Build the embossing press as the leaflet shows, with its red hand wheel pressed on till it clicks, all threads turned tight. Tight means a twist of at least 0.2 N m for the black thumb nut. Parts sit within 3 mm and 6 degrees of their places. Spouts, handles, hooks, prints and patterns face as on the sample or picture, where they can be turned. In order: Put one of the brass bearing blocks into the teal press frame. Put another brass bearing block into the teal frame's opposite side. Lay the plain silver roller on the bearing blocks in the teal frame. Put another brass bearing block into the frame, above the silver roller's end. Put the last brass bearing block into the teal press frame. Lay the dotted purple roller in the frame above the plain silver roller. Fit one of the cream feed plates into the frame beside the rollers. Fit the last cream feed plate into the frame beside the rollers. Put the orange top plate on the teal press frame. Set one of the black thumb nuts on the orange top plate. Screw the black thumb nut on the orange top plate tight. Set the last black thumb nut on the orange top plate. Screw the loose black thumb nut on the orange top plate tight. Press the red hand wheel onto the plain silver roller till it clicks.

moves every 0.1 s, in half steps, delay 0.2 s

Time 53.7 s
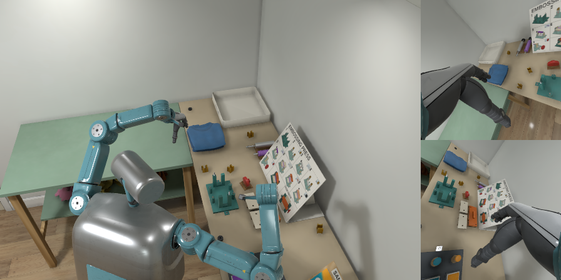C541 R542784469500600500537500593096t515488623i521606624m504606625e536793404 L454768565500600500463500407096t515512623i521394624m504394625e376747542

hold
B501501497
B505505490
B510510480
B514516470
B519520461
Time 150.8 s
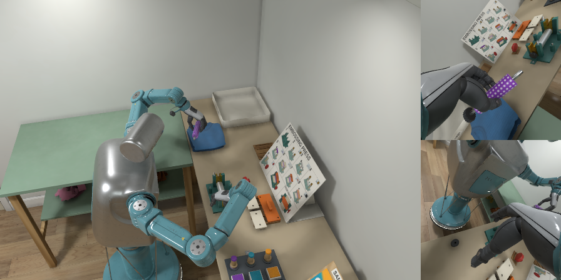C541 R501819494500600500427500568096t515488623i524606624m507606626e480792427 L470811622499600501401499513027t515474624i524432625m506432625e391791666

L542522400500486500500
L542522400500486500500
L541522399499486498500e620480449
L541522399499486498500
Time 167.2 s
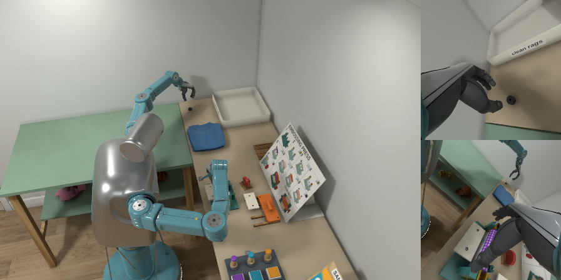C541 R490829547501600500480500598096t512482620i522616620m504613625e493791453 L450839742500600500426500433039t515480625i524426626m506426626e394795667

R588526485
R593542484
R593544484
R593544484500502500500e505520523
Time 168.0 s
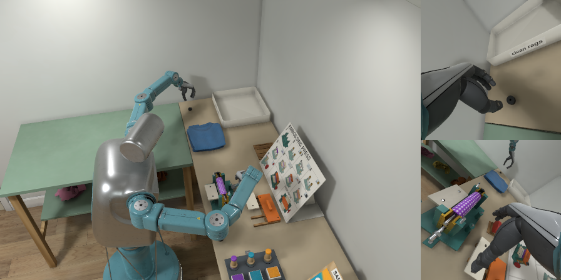C541 R526839541500600500480499598096t512482620i522616620m504613625e494798459 L450839742500600500426500433039t515480625i524426626m506426626e394795667

R530540495
R512530499
R503520501
R500512500
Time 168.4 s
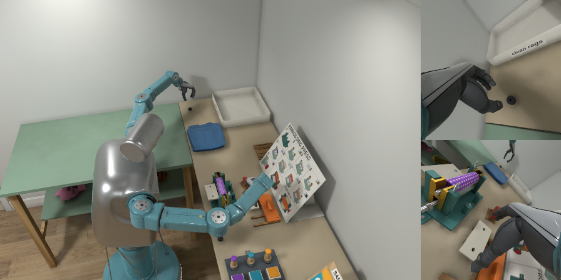C541 R537848539500600500480500598096t512482620i522616620m504613625e495802466 L450839742500600500426500433039t515480625i524426626m506426626e394795667

R500508500
hold
hold
hold
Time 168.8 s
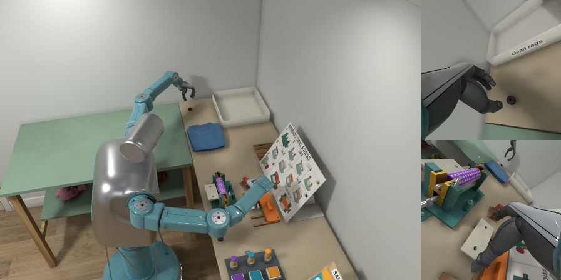C541 R537850539500600500480500598096t512482620i522616620m504613625e495804466 L450839742500600500426500433039t515480625i524426626m506426626e394795667

R500508500
R500518500500502500500
R500524500
R500524500
R498520501
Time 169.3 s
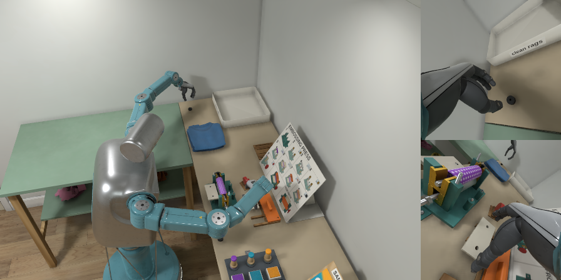C541 R537853539500600500481500598096t512482620i522616620m504613625e495805466 L450839742500600500426500433039t515480625i524426626m506426626e394795667

R498516501
R500510500
R500506500
hold
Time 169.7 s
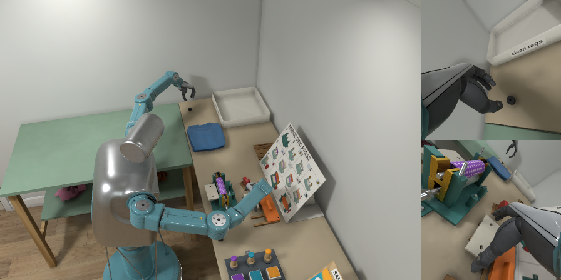C541 R536856539500600500481500598096t512482620i522616620m504613625e495807466 L450839742500600500426500433039t515480625i524426626m506426626e394795667

hold
hold
Rt503516504i501485506m502489501
hold
Ri501489504
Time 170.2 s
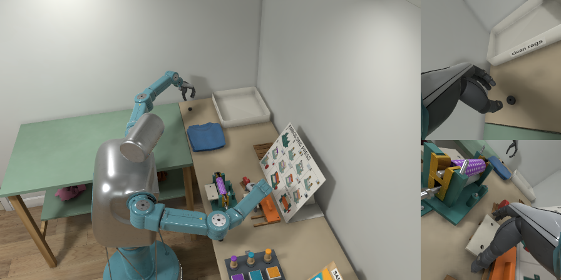C541 R536857539500600500481500598096t512482621i522615620m505612625e495808466 L450839742500600500426500433039t515480625i524426626m506426626e394795667

Rt501503501i501499500m500496500
Rt500510502i500498501m500499500
Rt500517503i500495502m500496501
Rt500523503i500492502m500494501
R500490500t501520503m500492501
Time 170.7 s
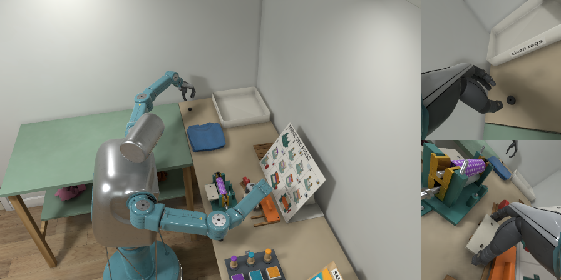C541 R536857539500600500481500598096t515491623i524603625m506603625e495808466 L450839742500600500426500433039t515480625i524426626m506426626e394795667

R498474501t501520502e503480501
R492452506e502468496
R477438513i499493502
R451446528
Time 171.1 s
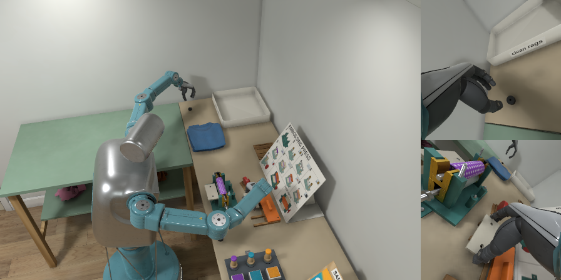C541 R536855539500600500481500598096t514492624i524603625m506603626e495806466 L450839742500600500426500433039t515480625i524426626m506426626e394795667

R428458543501498502500
R418468547
R423476544
R441492534e501488502
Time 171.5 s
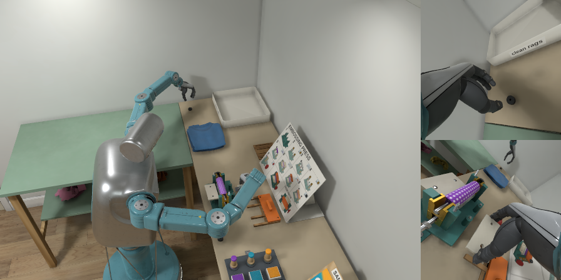C541 R527844545500600500481500598096t514493624i524603625m506603626e495801463 L450839742500600500426500433039t515480625i524426626m506426626e394795667

R462510523500498500500
R482518509
R494518502
R500512500
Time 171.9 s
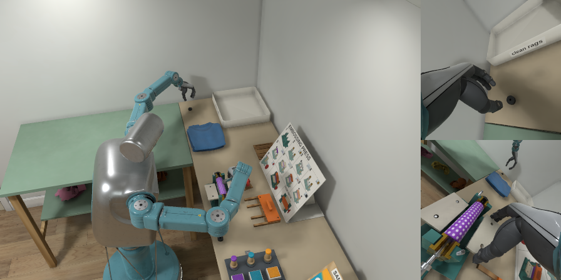C541 R514842552500600500480500598096t514493624i524603625m506603626e495799463 L450839742500600500426500433039t515480625i524426626m506426626e394795667

R500508500
hold
hold
hold
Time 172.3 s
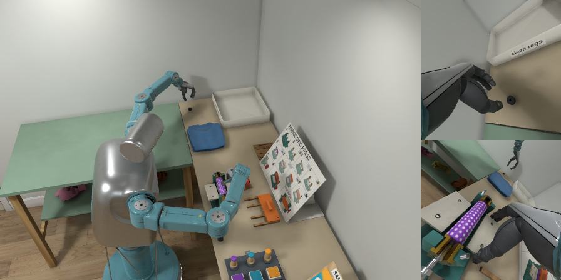C541 R513845553500600500479500598096t514493624i524603625m506603626e495800463 L450839742500600500426500433039t515480625i524426626m506426626e394795667

R500506500501500502500
R502514499501500504500
R502516499
R501512502
R498510501
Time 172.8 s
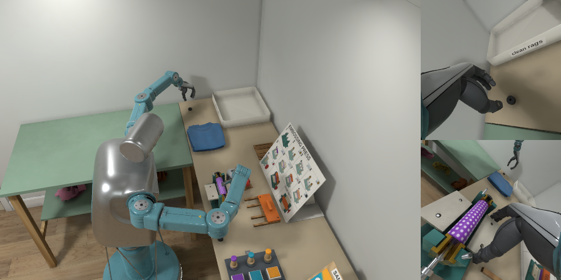C541 R513846552499600501479499598096t514493624i524603625m506603626e495801463 L450839742500600500426500433039t515480625i524426626m506426626e394795667

R500506500
hold
hold
Rt498503501i501506498m500507499
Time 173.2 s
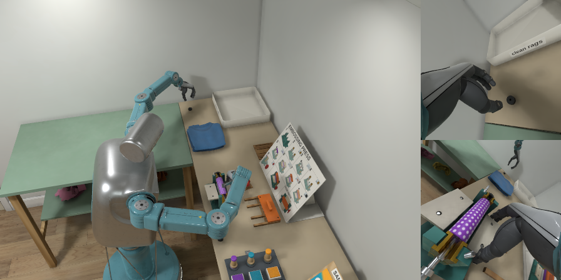C541 R513848553498600500479499598096t515493624i524603625m506603626e495802464 L450839742500600500426500433039t515480625i524426626m506426626e394795667

Rt497495499i501504499m500509499
Rt497497499m500509498
Rt497494498i501506498m500506499
Rt499492497i500507497
R500500500t500494498i499506497m499501500
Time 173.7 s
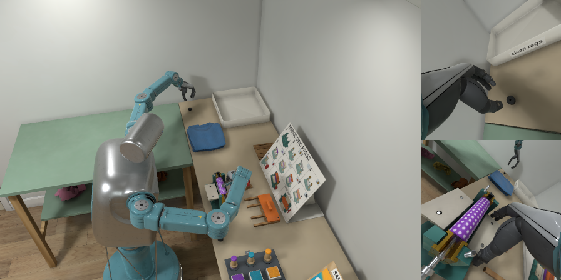C541 R513848552498600500479499598096t512489623i524607624m506611625e495803464 L450839742500600500426500433039t515480625i524426626m506426626e394795667

Rt501495498i498504498m498500500
Ri498504498m498499500
Rt500499500i499504498
Rt500501501
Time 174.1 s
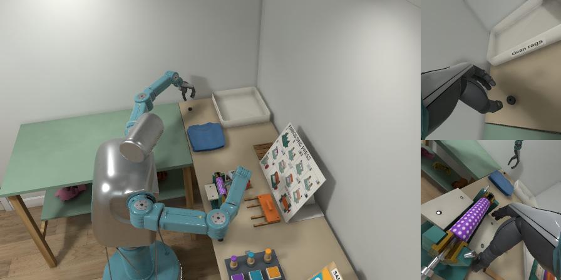C541 R513848553498600500479499598096t512483621i523612622m506614624e495803464 L450839742500600500426500433039t515480625i524426626m506426626e394795667

Ri500503499
Rt501500500
R500498500t503508503i501488505m502491501
R500488500t503513504i501482506m502485501
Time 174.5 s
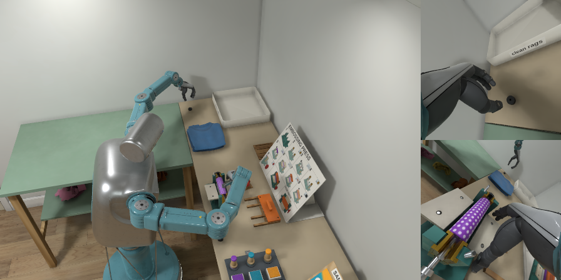C541 R513848553498600500479499598096t512482621i522615620m504613624e495803464 L450839742500600500426500433039t515480625i524426626m506426626e394795667

R502476499500502500500t502518503i501478505m502483501
R509466496500512500500t501516501i501484501m500488500
R519462490500522500500t500499500i500489500m500503500
R529472483500530500500t500493500i500489500
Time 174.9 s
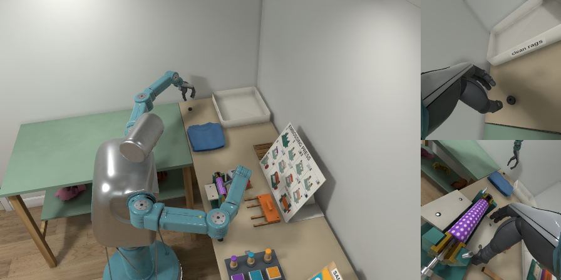C541 R513846553498600501480499598090t515494624i523598626m506599625e495801464 L450839742500600500426500433039t515480625i524426626m506426626e394795667

R534488480500534500500i500488500e497480478
R536498478500536500500i500489500e496482476
R537498480500538500500i500488500
R536500481500538500500
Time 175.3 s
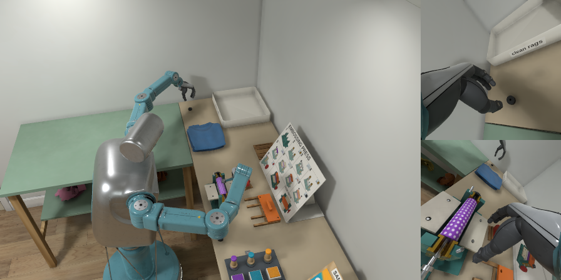C541 R518840550498600501497499600084t515494625i524585626m506601625e494797460 L450839742500600500426500433039t515480625i524426626m506426626e394795667

R534500480499538498500t500506501i500499499m500496500
R534500480499538498500t500501500i500498500m500498500
R537498480500538500500t500505500i500495500m500493500
R537500480500538500500t500509499i500496500m500489500
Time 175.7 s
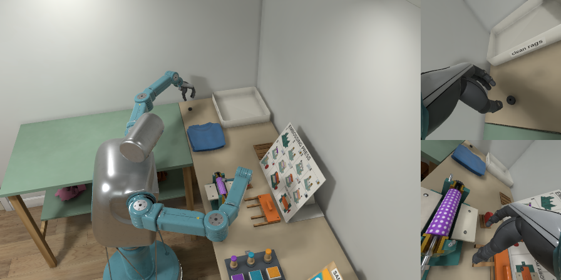C541 R527840545499600501528499596078t515494625i524572625m506601625e494795456 L450839742500600500426500433039t515480625i524426626m506426626e394795667

R537500480500536500500i500497500m500488500
R536498478499536498500t500509499m500488500e500482500
R536498478499538498500t500510500i500499500m500488500
R536498481500538500500t500512500m500488500
